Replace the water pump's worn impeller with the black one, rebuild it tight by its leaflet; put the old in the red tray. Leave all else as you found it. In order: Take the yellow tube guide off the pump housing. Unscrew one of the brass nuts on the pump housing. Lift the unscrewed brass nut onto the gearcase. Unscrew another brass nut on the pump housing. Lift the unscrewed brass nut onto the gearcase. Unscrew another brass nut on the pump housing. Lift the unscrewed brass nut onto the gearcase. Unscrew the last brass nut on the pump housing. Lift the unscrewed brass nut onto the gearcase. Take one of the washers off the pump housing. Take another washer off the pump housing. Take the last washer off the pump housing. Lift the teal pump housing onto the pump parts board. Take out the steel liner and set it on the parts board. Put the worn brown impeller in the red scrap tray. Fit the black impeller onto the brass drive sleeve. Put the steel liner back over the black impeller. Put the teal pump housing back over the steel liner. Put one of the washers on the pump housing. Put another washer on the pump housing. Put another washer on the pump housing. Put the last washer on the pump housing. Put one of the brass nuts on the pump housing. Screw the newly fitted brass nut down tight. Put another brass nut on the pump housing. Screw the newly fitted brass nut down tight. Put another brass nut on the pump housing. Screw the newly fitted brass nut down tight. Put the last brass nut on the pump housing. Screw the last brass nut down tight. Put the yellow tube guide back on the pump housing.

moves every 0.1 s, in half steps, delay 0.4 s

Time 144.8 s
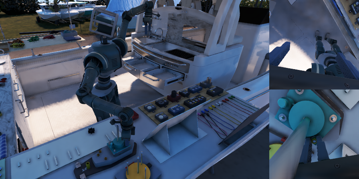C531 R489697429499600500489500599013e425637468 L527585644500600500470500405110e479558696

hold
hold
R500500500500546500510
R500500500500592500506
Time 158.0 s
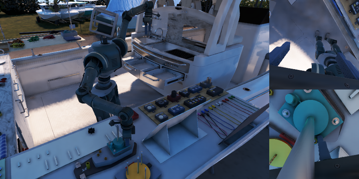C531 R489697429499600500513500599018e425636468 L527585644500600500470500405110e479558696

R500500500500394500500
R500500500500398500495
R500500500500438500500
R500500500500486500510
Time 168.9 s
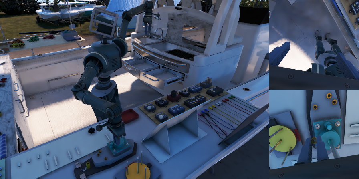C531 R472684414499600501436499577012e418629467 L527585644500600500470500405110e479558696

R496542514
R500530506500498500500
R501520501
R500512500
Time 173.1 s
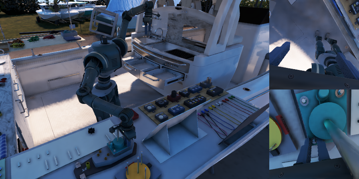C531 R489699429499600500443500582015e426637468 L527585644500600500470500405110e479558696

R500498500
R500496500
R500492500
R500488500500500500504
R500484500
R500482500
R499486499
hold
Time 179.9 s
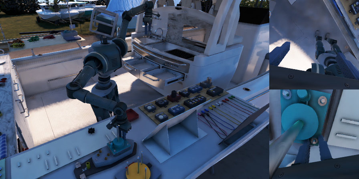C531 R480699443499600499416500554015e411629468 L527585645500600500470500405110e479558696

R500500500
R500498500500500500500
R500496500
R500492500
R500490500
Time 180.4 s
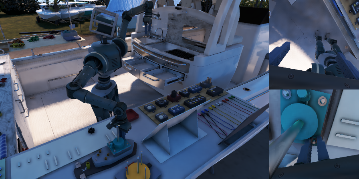C531 R480699443499600499416500554014e411629468 L527585644500600500470500405110e479558696

R500484500
R500480500
R500486500
hold
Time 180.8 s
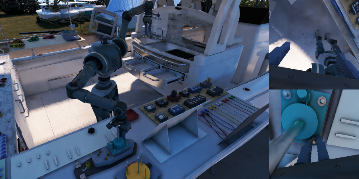C531 R480698443499600499416500554014e411628468 L527585644500600500470500405110e479558696

hold
hold
R485496510500498500500
R468492521500496500500
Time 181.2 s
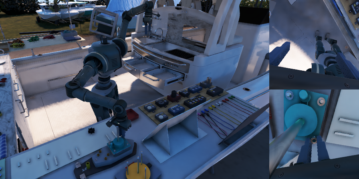C531 R480695443499600500416500554014e411627468 L527585644500600500470500405110e479558696

R445488522500494500500
R427486517500494500500
R418490490501494499500e467412524
R419498460503496500500
R433508434501496501500
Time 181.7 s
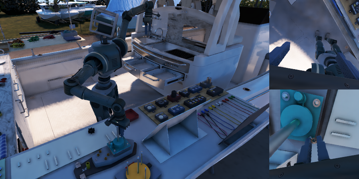C531 R475694446499600499415500552014e406615469 L527585644500600500470500405110e479558696

R452520419500494500500
R476532425500494500500
R493540442499496501500
R503542470499496501500
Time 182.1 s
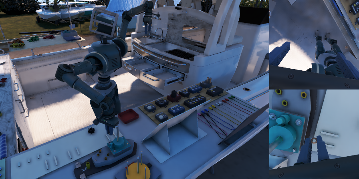C531 R458692441499600500413499549014e400602473 L527585645500600500470500405110e479558696

R506540495500496500500
R504530502
R501520501
R500512500
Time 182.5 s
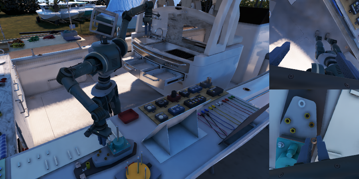C531 R453699426499600500411499545014e403611470 L527585644500600500470500405110e479558696

R500506500500500500510
R501502501500500500506
hold
hold
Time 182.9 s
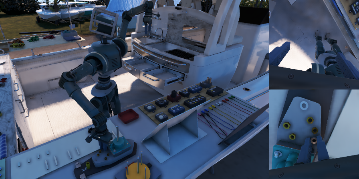C531 R454705426499600500410499544014e405614470 L527585644500600500470500405110e479558696

hold
hold
hold
hold
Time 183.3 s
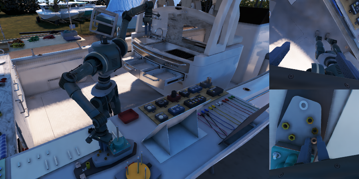C531 R454706426499600500410499544019e405615470 L527585644500600500470500405110e479558696

R500496500
R500492500500498500500
R499486499500490500500
R499482499500480500500
R496480498500470500500
R492478497500466500500
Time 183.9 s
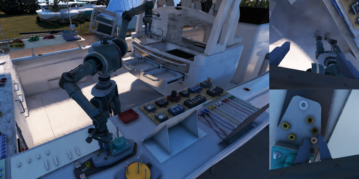C531 R454705426499600500410499543020e404614470 L527585644500600500470500405110e479558696

R490480501500464500500
R491482505500464500500
R494480508500464500500
R498482513500464500500
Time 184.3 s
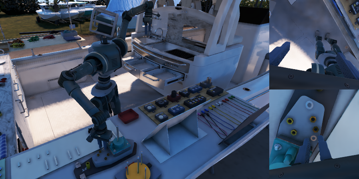C531 R453701426499600500403499524020e403611471 L527585644500600500470500405110e479558696

R505484514500464500500
R509486513500464500500
R514488509500464500500
R516490509500466500500
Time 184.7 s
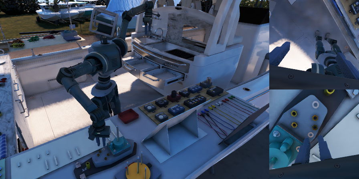C531 R451696428499600500400499496020e402607472 L527585644500600500470500405110e479558696

R519494510500466500500
R522494507500464500500
R522498504500464500500
R523500501500464500500
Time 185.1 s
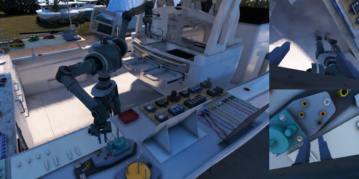C531 R454694430499600500405499469020e401606472 L527585644500600500470500405110e479558696

R521500500500464500500
R520500498500466500500
R514502498500466500500
R511502498500466500500
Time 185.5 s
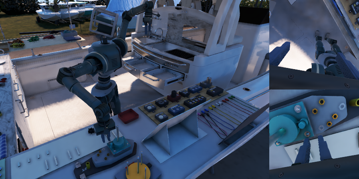C531 R459693431499600500417499444020e402609471 L527585644500600500470500405110e479558696

R506502497500478500500
hold
hold
hold
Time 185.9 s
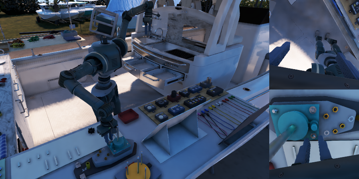C531 R463693431500600500435500424020e404613470 L527585644500600500470500405110e479558696

R499516501
R499530501
R500528500
R500516500
R499508501
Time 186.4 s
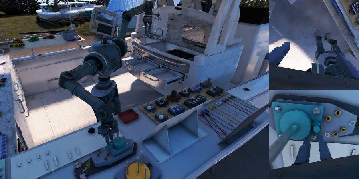C531 R463694431500600500437500422020e404613470 L527585644500600500470500405110e479558696

hold
R500502500
R500502500500500500490
hold
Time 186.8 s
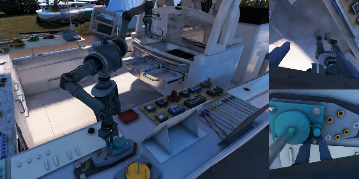C531 R463699431499600500437500422020e405615470 L527585644500600500470500405110e479558696

hold
hold
hold
R500502500500500500495
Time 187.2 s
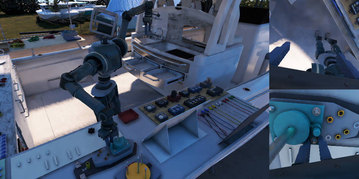C531 R463699431500600500437500422014e405615470 L527585644500600500470500405110e479558696

R500500500
R500498500
R500494500
R500492500
R500490500
R500484500
R500480500
R500486500
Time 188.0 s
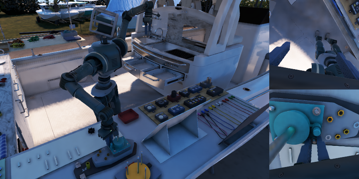C531 R463698431500600500437500422014e405614470 L527585644500600500470500405110e479558696

hold
hold
hold
R491498490499488501500
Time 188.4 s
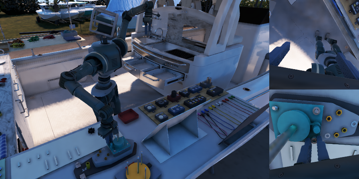C531 R463695431500600500437500422014e404613470 L527585644500600500470500405110e479558696

R479496476499476501500
R471502462500472500500
R470514452500472500500
R479530452500472500500
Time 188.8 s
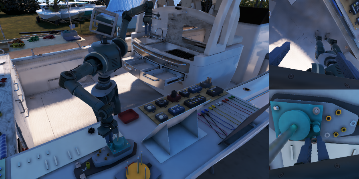C531 R462694430499600499440499420014e404613470 L527585644500600500470500405110e479558696

R488540460500474500500
R496538474499476501500
R498532489499480501500
R497524497
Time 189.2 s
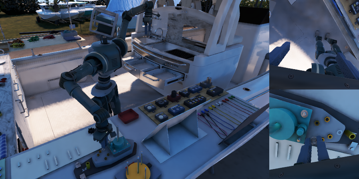C531 R456697421500600500459500409014e405616469 L527585644500600500470500405110e479558696

R499516499500498500500
R500510500
R501504501500500500510
R501502501500500500506
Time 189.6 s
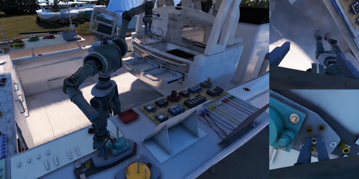C531 R455705417499600499472499404014e408622469 L527585644500600500470500405110e479558696

hold
hold
hold
hold
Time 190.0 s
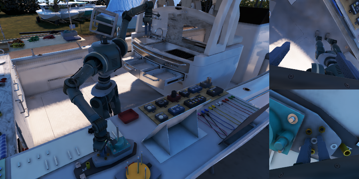C531 R455706417499600499472499404020e408623469 L527585644500600500470500405110e479558696

R500494500500498500500
R500484500500494500500
R504474496500482500500
R510470494500468500500
R518472490500464500500
R524476484500462500500
R529478485500462500500
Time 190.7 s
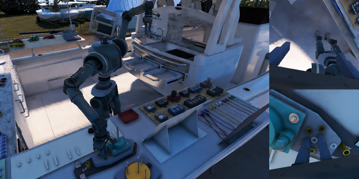C531 R455703417499600500476499403020e408622469 L527585644500600500470500405110e479558696

R530478489500462500500
R533480498500462500500
R534484508500462500500
R530490513500464500500
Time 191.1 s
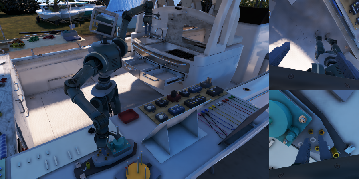C531 R460697414499600499504500400020e411627468 L527585644500600500470500405110e479558696

R527496516500464500500
R523500517500462500500
R518502514500464500500
R507502507500478500500
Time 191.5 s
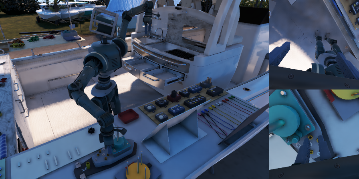C531 R467693415500600500533500406020e415630468 L527585644500600500470500405110e479558696

R501502501
hold
hold
R500514500
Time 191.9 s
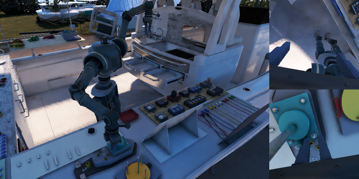C531 R472693418500600500556500417020e416631468 L527585644500600500470500405110e479558696

R500528500
R500528500
R501518499
R501510501
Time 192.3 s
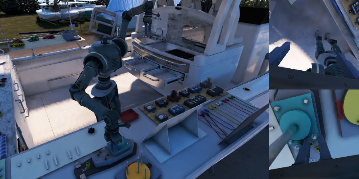C531 R472695418500600500557500418020e416631468 L527585644500600500470500405110e479558696

hold
hold
R500502500501500501490
hold
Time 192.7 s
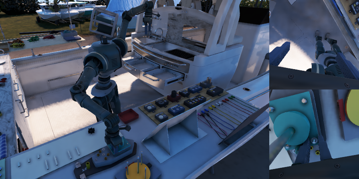C531 R472699418500600500557500418020e417633468 L527585644500600500470500405110e479558696

hold
hold
hold
R500502500500500500494
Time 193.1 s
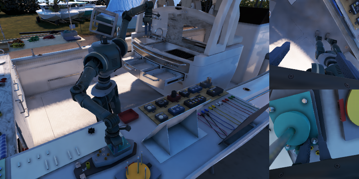C531 R472699418499600500557501418015e417633468 L527585644500600500470500405110e479558696

R500500500
R500498500
R500496500
R500492500
R500488500
R500484500
R501482501
R500486500
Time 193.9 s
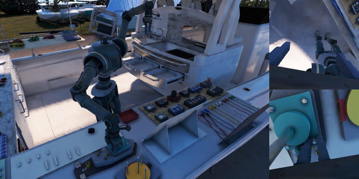C531 R472698418499600500557501418015e417633468 L527585644500600500470500405110e479558696

hold
R500500500
hold
hold
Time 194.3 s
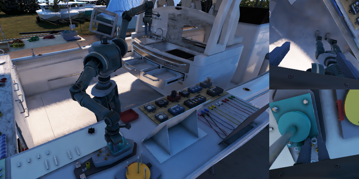C531 R472695418499600500557500418015e417632468 L527585644500600500470500405110e479558696

hold
R487500488500502500500
R473500476500506500500
R455506471500506500500
R441516470499506501500
R438524472497506500500
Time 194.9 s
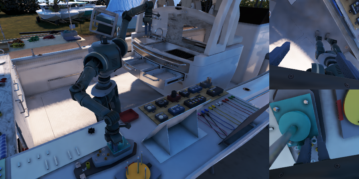C531 R471695417499600500557501418015e417632468 L527585644500600500470500405110e479558696

R445530477499506499500
R463532485500506500500
R481530493500504500500
R493526498500502500500
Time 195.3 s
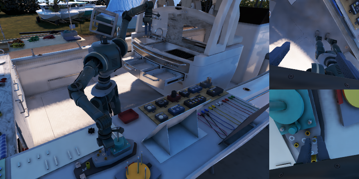C531 R459698410499600499553500415015e413629468 L527585644500600500470500405110e479558696

R497518500
R501510501
R501506501500500500510
R500502500500500500506
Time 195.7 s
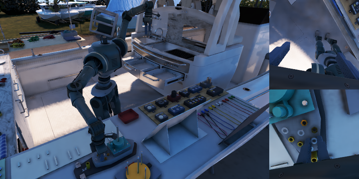C531 R454704408499600499550500413015e412630468 L527585644500600500470500405110e479558696

hold
hold
hold
hold
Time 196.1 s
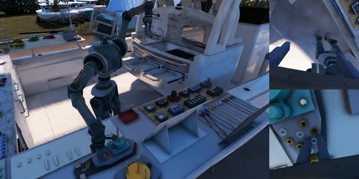C531 R454706408499600499550500413021e413631468 L527585644500600500470500405110e479558696

R503484503503502495500
R508466509506506489540
R523456525508508485540
R538456546510510481540
R551456557510510478540
R556458560510510478538
